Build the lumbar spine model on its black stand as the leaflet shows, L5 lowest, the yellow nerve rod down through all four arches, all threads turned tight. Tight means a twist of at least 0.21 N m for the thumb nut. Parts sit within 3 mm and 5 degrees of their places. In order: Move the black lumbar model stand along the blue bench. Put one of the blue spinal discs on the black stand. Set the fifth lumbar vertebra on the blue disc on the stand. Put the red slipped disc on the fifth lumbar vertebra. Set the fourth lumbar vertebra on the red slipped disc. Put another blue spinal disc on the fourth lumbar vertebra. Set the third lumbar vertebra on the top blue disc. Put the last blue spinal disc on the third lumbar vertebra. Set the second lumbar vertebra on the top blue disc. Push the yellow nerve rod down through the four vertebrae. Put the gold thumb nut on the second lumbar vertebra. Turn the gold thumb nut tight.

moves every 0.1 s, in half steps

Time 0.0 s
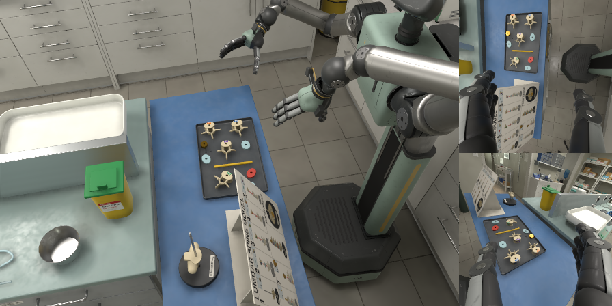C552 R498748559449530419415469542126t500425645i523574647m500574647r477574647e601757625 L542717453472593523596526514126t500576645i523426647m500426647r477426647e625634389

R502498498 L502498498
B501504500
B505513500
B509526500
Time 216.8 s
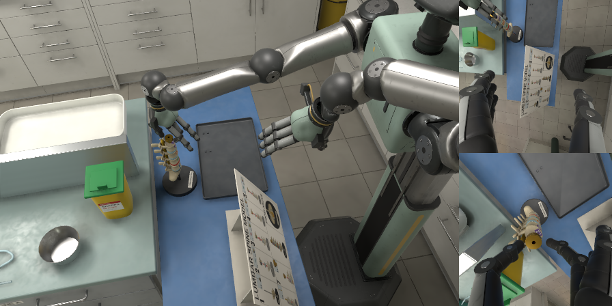C552 R437745462500600500594500466036t500472645i523598633m500526646r477597634e519683473 L529681398472593523596526514126t500576645i523426647m500426647r477426647e613598335

R505498505500394500500r500505496
R505498505498390500500i500502498e504538515
R503498505498388500500i500501499
R503498505498388500500
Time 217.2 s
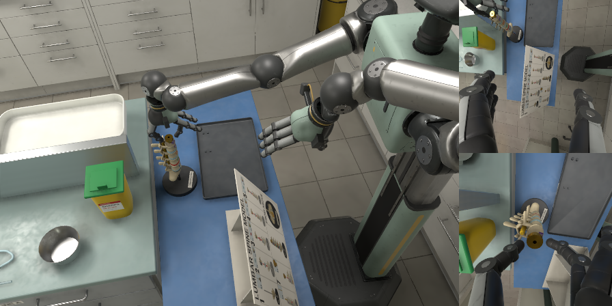C552 R437745462500600500589500545036t500472645i523602630m500526646r477603629e520691476 L529681398472593523596526514126t500576645i523426647m500426647r477426647e613597335

R506498503498390500500
R505498505498390500500
R504498503498390500500
R503498505498390500500
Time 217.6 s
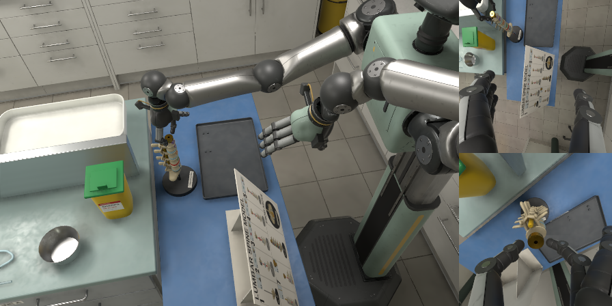C552 R437745462500600500526500597036t500472645i523602629m500526646r477602630e521699480 L529681398472593523596526514126t500576645i523426647m500426647r477426647e613598335

R504500503498390500500
R502498502498390500500
R502498502498390500500
R504498503498390500500
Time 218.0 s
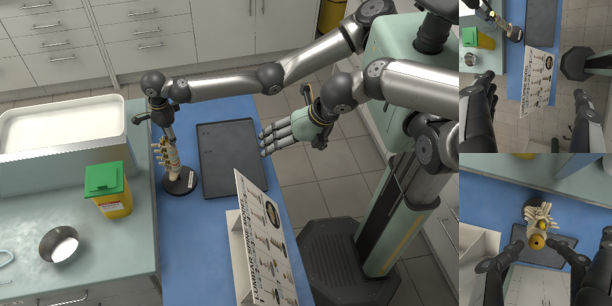C552 R437745462500600501445500584036t500472645i523602629m500526646r477602630e523704482 L529681398472593523596526514126t500576645i523426647m500426647r477426647e613598335

R504498503498390500500
R502498502498392500500
R502498500498390500500
R504498501498388500500
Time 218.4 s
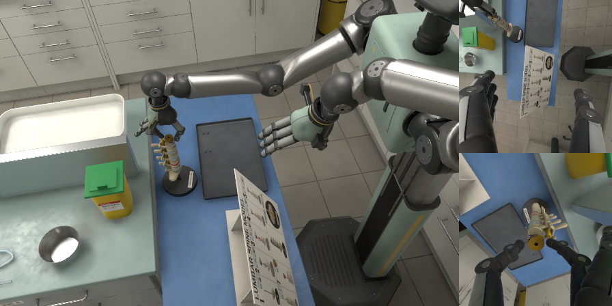C552 R437745462500600501401500516036t500472645i523602629m500526646r477602630e523706483 L529681398472593523596526514126t500576645i523426647m500426647r477426647e613598335

R504498501498390498500
R504500503498390498500
R504498503498392500500
R504498503498390500500
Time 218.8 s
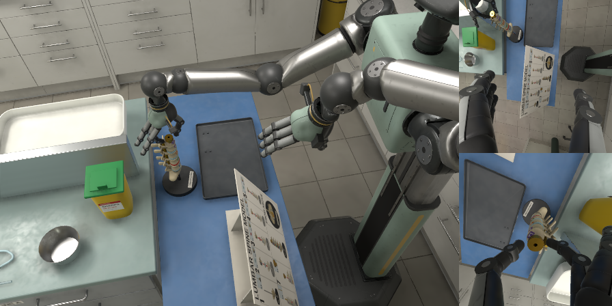C552 R437745462500600500422500438036t500472645i523602629m500526646r477602630e522705483 L529681398472593523596526514126t500576645i523426647m500426647r477426647e613598335

R504496501498388500500
R504498503498390498500e480456511
R504498503500390498500
R504496503498392500500
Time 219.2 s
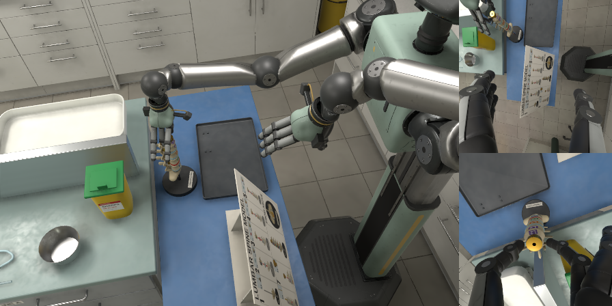C552 R437745462500600501496501400036t500472645i523602629m500526646r477602630e519698485 L529681398472593523596526514126t500576645i523426647m500426647r477426647e613597335

R506498503498392498500
R505496505498390498500
R505498505498388500500
R505498505498388500500
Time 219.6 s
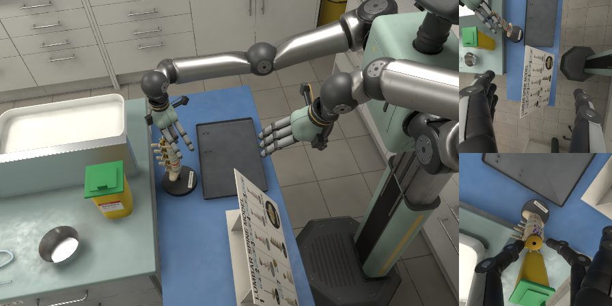C552 R437745462500600500571500430036t500472645i523602629m500526646r477602630e516688488 L529681398472593523596526514126t500576645i523426647m500426647r477426647e613597335

R508498503500392498500
R505496505500398500500
R506496503498436500500
R506498503498480500500
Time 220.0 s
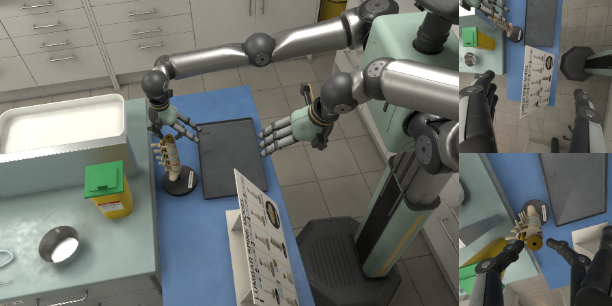C552 R437745462500600500600500491036t500472645i523602629m500526646r477602630e515682490 L529681398472593523596526514126t500576645i523426647m500426647r477426647e613597335

R504498501500498500500
hold
R506496501500500500500
hold
